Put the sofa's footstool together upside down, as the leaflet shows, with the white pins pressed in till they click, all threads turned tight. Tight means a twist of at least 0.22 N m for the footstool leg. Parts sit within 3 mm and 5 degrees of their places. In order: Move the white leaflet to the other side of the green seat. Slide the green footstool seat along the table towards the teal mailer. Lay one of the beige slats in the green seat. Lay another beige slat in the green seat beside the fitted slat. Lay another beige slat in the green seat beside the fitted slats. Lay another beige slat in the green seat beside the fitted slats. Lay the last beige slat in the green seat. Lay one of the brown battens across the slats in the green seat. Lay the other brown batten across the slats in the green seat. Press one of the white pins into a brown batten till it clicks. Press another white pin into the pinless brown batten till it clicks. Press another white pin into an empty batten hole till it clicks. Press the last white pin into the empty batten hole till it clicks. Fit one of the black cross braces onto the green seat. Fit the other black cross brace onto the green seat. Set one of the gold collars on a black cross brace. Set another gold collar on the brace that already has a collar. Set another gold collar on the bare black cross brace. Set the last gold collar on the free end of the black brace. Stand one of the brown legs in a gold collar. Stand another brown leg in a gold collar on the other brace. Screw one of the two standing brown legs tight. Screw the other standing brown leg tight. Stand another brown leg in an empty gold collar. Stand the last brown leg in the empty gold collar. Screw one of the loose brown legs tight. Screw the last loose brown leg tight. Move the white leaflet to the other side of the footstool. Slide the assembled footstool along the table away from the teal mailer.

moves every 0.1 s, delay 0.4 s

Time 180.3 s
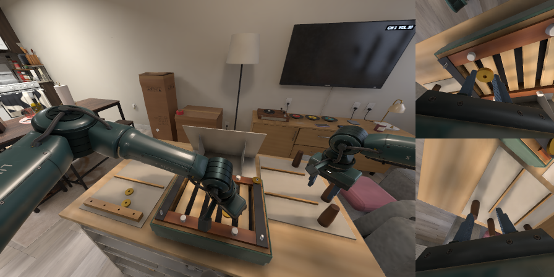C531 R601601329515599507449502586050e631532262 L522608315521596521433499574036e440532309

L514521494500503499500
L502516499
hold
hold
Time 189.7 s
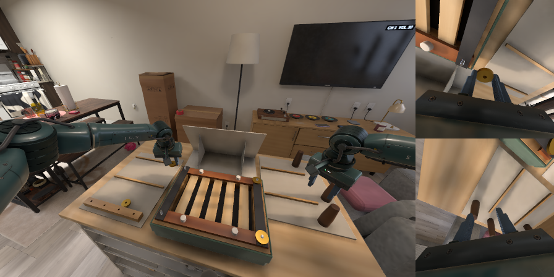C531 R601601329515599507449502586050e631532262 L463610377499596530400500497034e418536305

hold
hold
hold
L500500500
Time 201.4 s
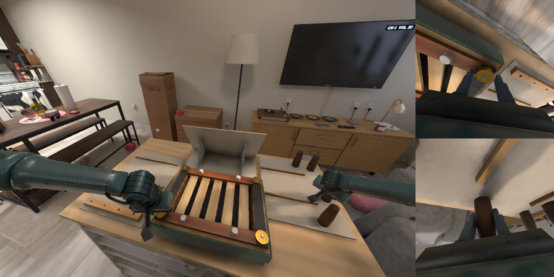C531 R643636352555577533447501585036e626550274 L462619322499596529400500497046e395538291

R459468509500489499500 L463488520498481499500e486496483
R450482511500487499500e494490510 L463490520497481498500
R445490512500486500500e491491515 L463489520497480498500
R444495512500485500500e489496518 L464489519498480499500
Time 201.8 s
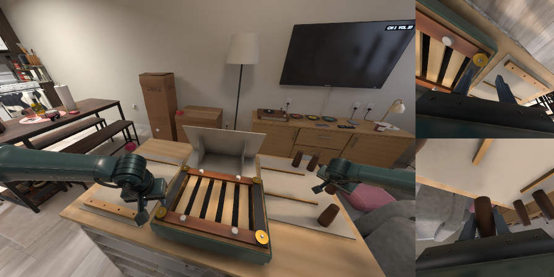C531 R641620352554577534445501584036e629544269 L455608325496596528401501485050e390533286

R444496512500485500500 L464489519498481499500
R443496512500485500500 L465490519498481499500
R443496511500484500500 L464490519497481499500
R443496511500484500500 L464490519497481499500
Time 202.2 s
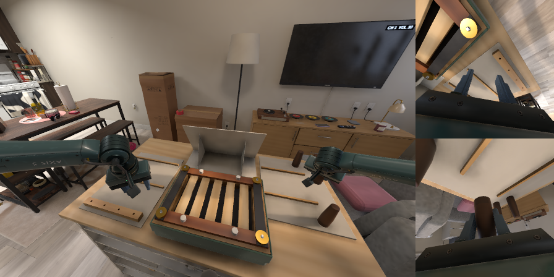C531 R621610356547576544431501573036e627540271 L440603333492597522409502458050e385532279

R443495511500485501500 L464490519498480499500
R443495511500485501500e478493523 L465492518498480499500
R443495511500485500500e476494523 L467496517498482499500
R443494511500485500500 L477508512499488500500
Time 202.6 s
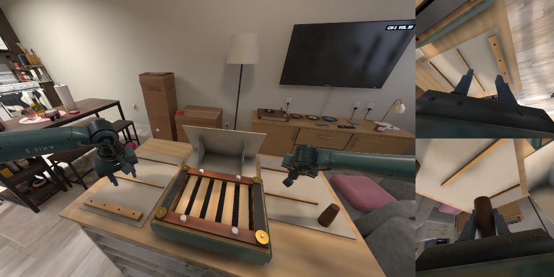C531 R597608362537576553417502555036e622539279 L425598341488598516425502434050e383532276

R443495510500485500500 L489519506499494500500e503505506
R443495511500484500500 L496516502e502502504
R443496510500484501500
R444495510500485501500
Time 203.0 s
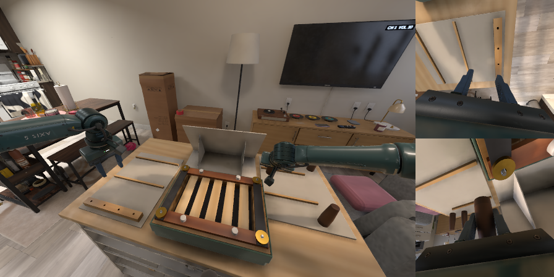C531 R573606367524576560407502536036e613537289 L410595348487599509446500416050e383532277

R443494510500485500500
R443495510500485500500
R443495510500485500500
R443495509500485501500
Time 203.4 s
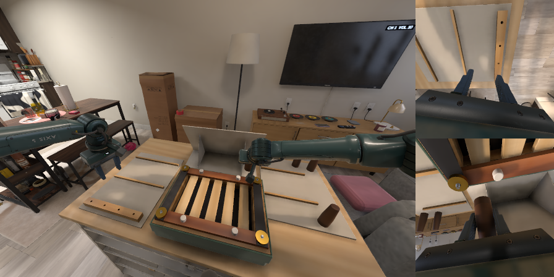C531 R549605371510577563401502514036e602536298 L407601350487599507451499413050e384533279

R443495509501484501500
R443494509501484500500
R443494509501485500500
R443495509500485500500
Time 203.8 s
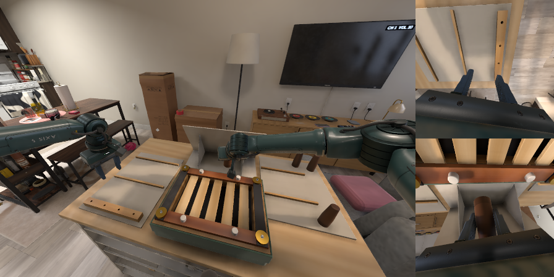C531 R525603376496577564400502492036e588537304 L407601350487599507451500413050e384533279

R444496509500485500500
R445499509500485501500
R450504508501487501500
R468514505501492500500
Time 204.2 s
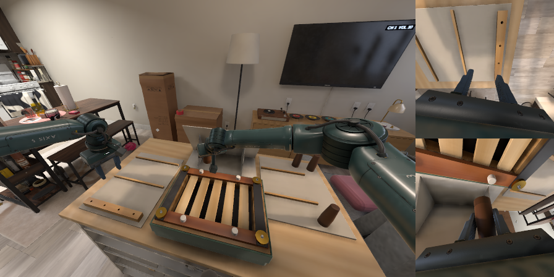C531 R500600380482577562405502470036e572538309 L407601350487599507451500413050e384533279

R486521502500496500500
R498516501
hold
R500500500 L500500500
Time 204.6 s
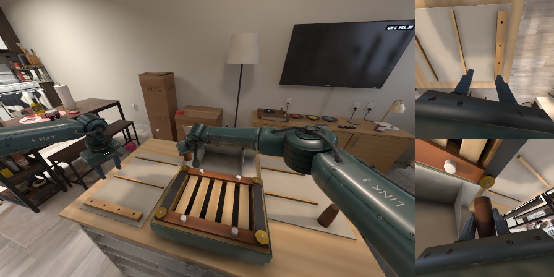C531 R477600384469577556413502450036e554543309 L407601350487599507451500413050e384533279

R500500500
hold
hold
hold
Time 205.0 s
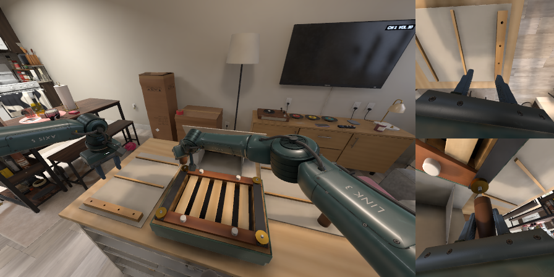C531 R474606384467577555415501447036e549548309 L407601350487599507451500413050e384533278

R503501494
R506502489501500500500
R507503487
R505505489
R503507494
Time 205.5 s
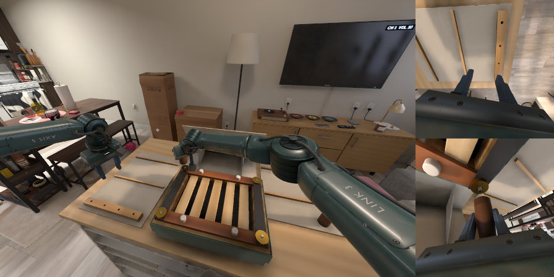C531 R474606384467577555415502447036e549548309 L407601350487599507451500413050e384533279

R501507498
R500505500
R500502500
hold
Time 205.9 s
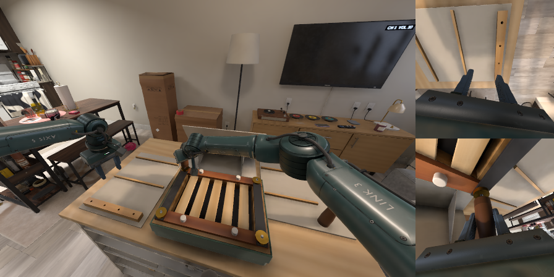C531 R476608379467576556415502447036e555547310 L407601350487599507451500413050e384533279

hold
R500502500500500500510
hold
hold
hold
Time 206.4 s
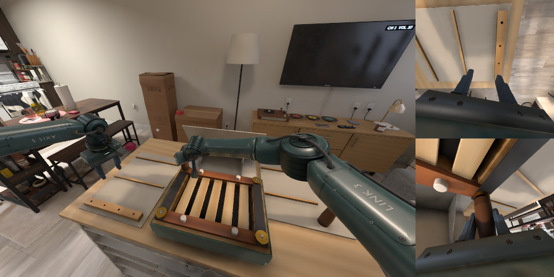C531 R476610379467576556415502447036e555547310 L407601350487599507451500413050e384533279

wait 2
R500485500
R500469500
R502454500
R505450498499501500500
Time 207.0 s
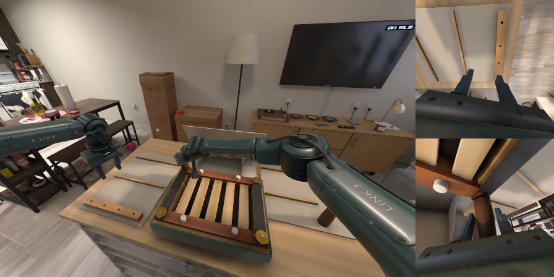C531 R476610379467576556415502447046e555548309 L407601350487599507451500413050e384533279

R516452495498502500500
R529461490496504499500
R542477485494506499500
R550492482493508499511
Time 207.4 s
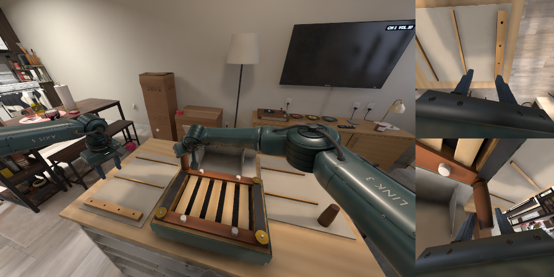C531 R477593379467577556415502448046e558538309 L407601350487599507451500413050e384533279

R554501481492508499500e543489491
R554504481492508498500e542491488
R554505481492508498500e541494486
R554506481491508498500e539497485
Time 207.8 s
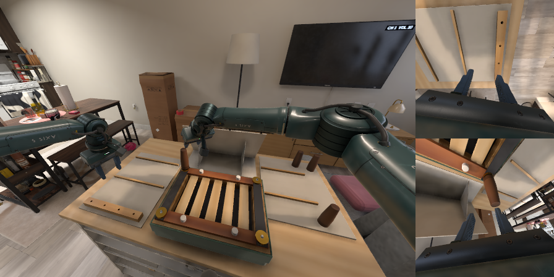C531 R490582374472580553411499454046e568531308 L407601350487599507451500413050e384533279

R554505480491508499500e540498482
R555505480492508499500e538498480
R555505480492509498500e537500478
R554505481492509498500e534502477
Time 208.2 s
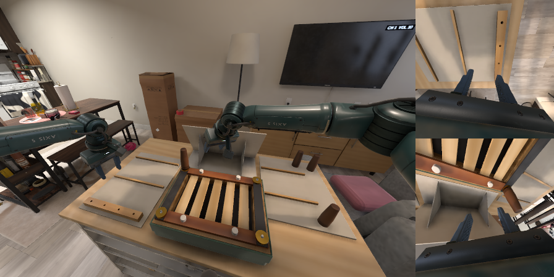C531 R513583366479586547407496465057e586527303 L407601350487599507451500413050e384533279

R553505481492508498500e533503475
R554504480492508498500e531503474
R554503480492508498500e529504473
R554504480492508499500e527506472
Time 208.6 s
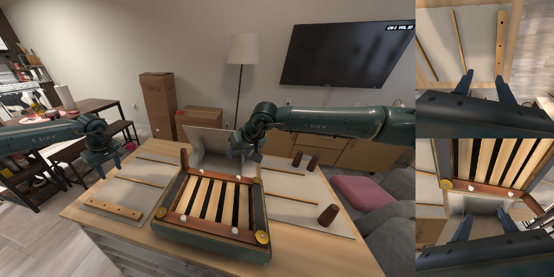C531 R535585357486591538403494477057e603526295 L407601350487599507451500413050e384533279

R553504480492508499500e525506471
R553503481492508498500e522504471
R553503480492508498500
R553504480492508498500
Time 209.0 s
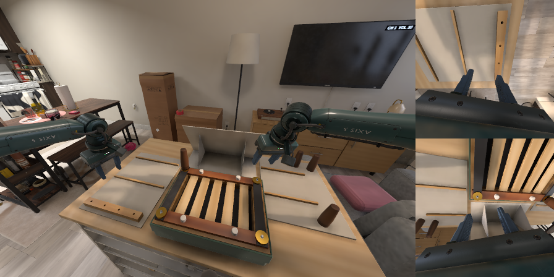C531 R558587348491595529401494489057e616528284 L407601350487599507451500413050e384533279

R553503480492509498500
R553503481492509498500
R553503481492508498500
R553505480492508499500
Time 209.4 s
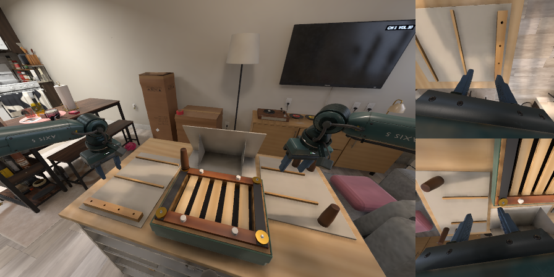C531 R581588340496598519400495501057e626530271 L407601350487599507451500413050e384533279

R549513481493508499500
R544524483494507498500
R531538489495505498500
R517546494e500505500
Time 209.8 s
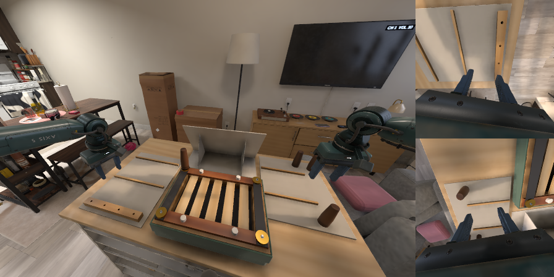C531 R603589331499600508401498514057e633534260 L407601350487599507451500413050e384533279

R506542498499501500500
R502530500
R500517500
hold
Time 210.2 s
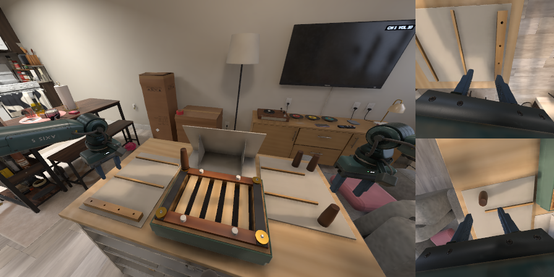C531 R619602325501600499403501523057e635539253 L407600350487599507451500413050e384533279

hold
hold
R500500500
hold
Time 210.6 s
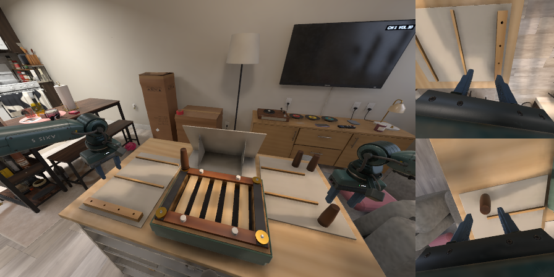C531 R620613324501600499403501523057e635540254 L407600350487599507451500413050e384533279

hold
R500510500
R500521499
R500531499
R499537500
R499540500
R500539500
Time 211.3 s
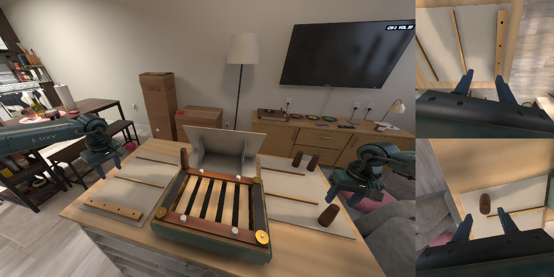C531 R620615325501600499403501523057e635541255 L407600350487599507451500413050e384533279

R500530501
R500520500
R499509500
hold
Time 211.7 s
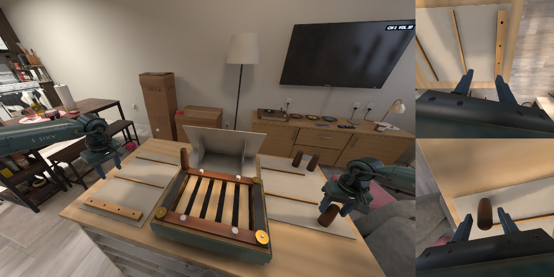C531 R620631324501600499403501523057e633544259 L407600350487599507451500413050e384533279

hold
R500500500500500500460
R501500500500500500460
R500500500500500500460
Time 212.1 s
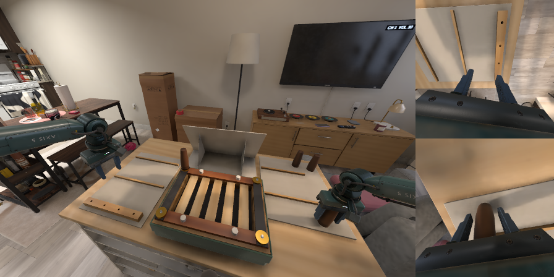C531 R620638324501600499403501523057e632546261 L407600350487599507451500413050e384533279

R500500500500500500460
R500500500500500500462
hold
hold
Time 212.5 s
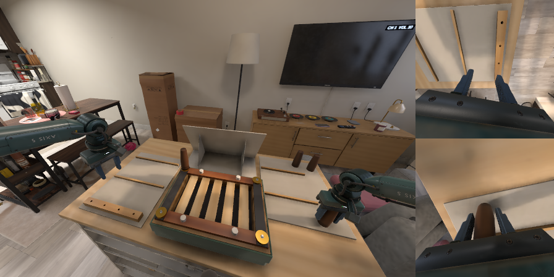C531 R620638324501600499403501523038e633546261 L407600350487599507451500413050e384533279

hold
R499487501 L514497505500495499506
R496474503 L529493511500490498500
R484469511e498489504 L543490517500486498500
R471472519e492489517 L549489519500483497500
R463475524e488489526 L552489520500482497500
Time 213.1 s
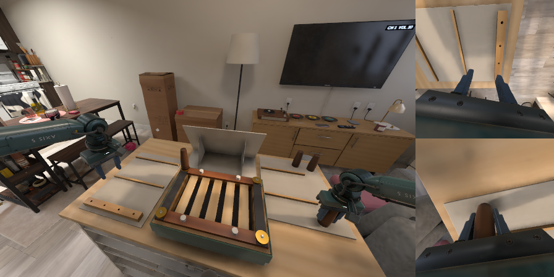C531 R620638324501600499403501523036e633546261 L407600350487599507451500413050e384533279

R461478525 L552490520500482497500
R460479526 L553488520500482496500
R459481526 L553488520500482496500
R460480526 L552488520501483497500
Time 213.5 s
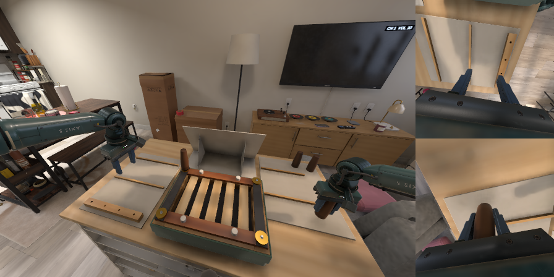C531 R613628329501600500403501523036e632543263 L423597356489599505468501405056e393531289

R460480526 L552488520501483497500
R460480526 L552489520500482496500e550498517
R460480526 L550489519500483496500
R460480526 L542491516501486498500
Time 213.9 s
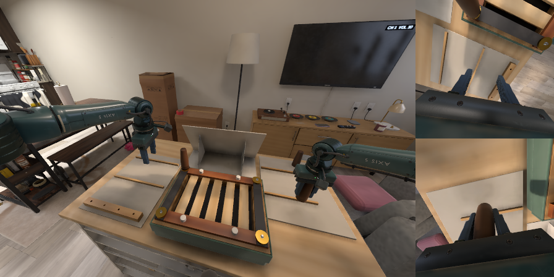C531 R597618340501600499403502523036e625539276 L445592365493600502495501400056e410530300

R460482525 L531494512501490498500
R460485525 L516496507500494499500
R464492523
R476506516
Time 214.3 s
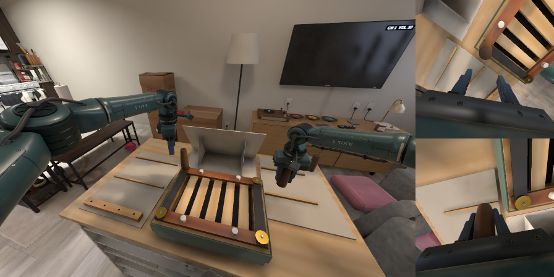C531 R580610351501600499403502523036e614536288 L467587373497600501520501402056e431530308

R490517506
R499514501 L500500500
hold
R500500500
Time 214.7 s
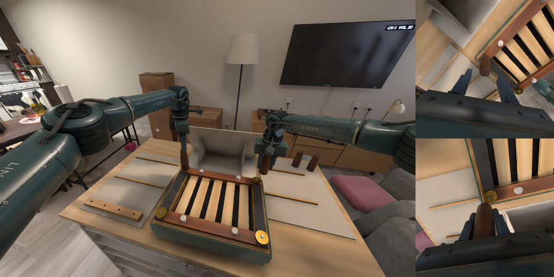C531 R563604362502600499403502523036e600535298 L475585377499600500530501405056e442531309

hold
hold
hold
R499501495e501497500
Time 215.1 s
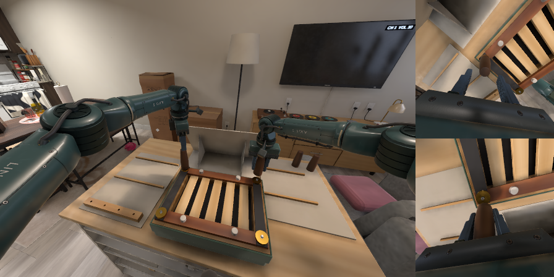C531 R561608363501600500403502523036e597537300 L475585377499600501530501405056e441531309

R498502490e504495498
R497502488
R497502488499500500500
R498503491
R499505494
